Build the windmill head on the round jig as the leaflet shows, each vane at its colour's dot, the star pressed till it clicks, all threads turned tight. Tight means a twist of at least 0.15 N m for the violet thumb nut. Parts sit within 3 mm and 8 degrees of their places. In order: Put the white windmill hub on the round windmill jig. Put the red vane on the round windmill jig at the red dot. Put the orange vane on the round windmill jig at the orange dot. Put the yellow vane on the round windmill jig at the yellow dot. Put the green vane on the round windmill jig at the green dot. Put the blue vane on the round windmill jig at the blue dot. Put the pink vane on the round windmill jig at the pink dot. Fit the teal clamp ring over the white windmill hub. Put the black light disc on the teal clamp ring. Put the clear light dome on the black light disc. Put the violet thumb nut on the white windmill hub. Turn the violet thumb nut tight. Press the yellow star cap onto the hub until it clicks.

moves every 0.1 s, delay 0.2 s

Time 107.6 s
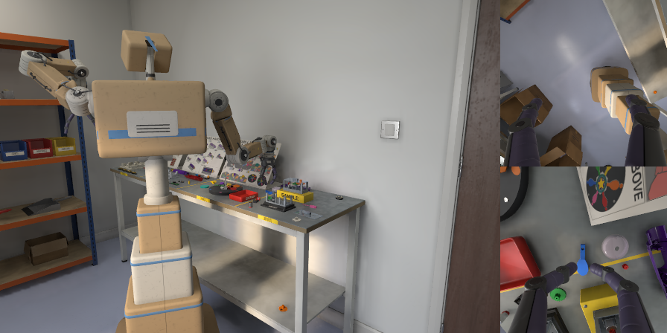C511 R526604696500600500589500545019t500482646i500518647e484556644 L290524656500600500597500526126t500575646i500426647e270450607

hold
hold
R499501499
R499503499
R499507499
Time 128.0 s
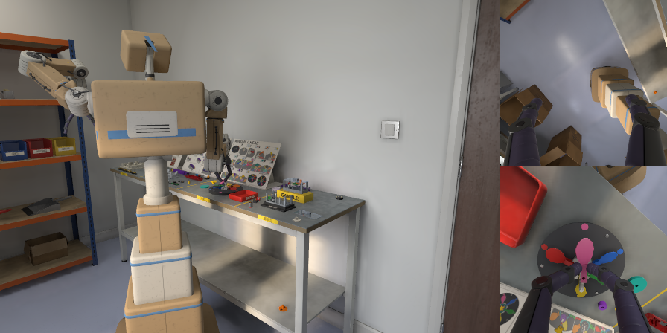C511 R462601700500600507402498522005t500490646i500511646e457562631 L289524656500600500596500526126t500575646i500426647e270450607

R501504498
hold
hold
hold
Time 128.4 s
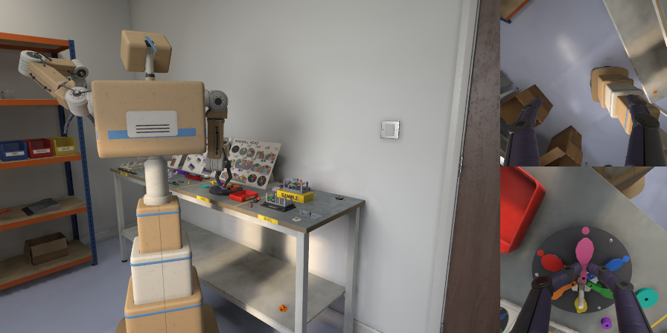C511 R462606700500600500402500522005t500490646i500511646e458562634 L289524656500600500597500526126t500575646i500426647e270450607

hold
R501499500
R502499500
hold
hold
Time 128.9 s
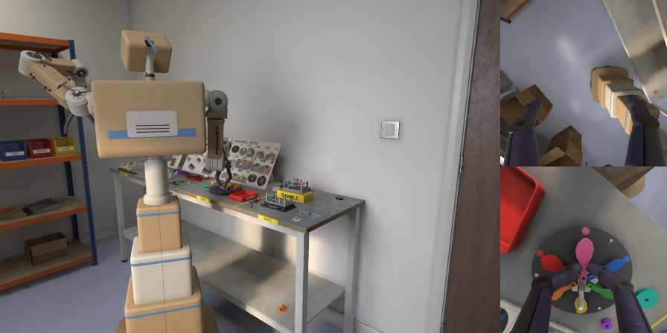C511 R462606700500600500402500522005t500490646i500511646e458562634 L289524656500600500596500526126t500575646i500426647e270450607

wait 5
R501500499
R501500499500499500500
R501501499
R501501499
R501503499
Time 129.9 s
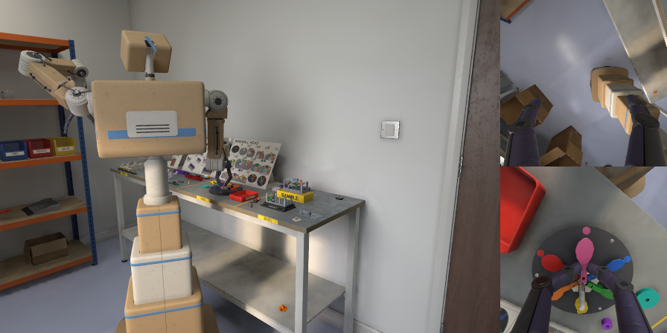C511 R462607700500600500402500522005t500490646i500511646e458562634 L289524656500600500596500526126t500575646i500426647e270450607

R501503499
R501503499
R501503499
R500504499
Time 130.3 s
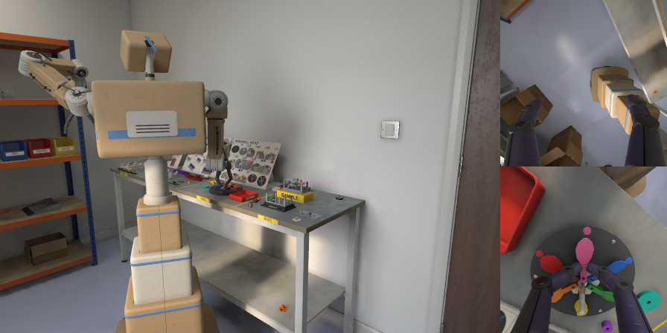C511 R462608700500600500402500521005t500490646i500511646e459562633 L289524656500600500596500526126t500575646i500426647e270450607

R500504499
R501503499
R501502499
R501502499
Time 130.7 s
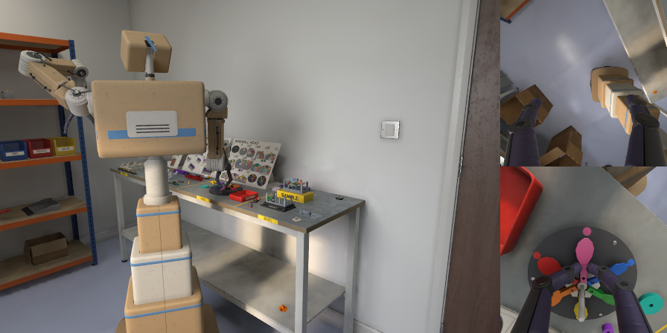C511 R462610700500600500402500521005t500490646i500511646e459562633 L289524656500600500596500526126t500575646i500426647e270450607

hold
R501501499
hold
R501499499
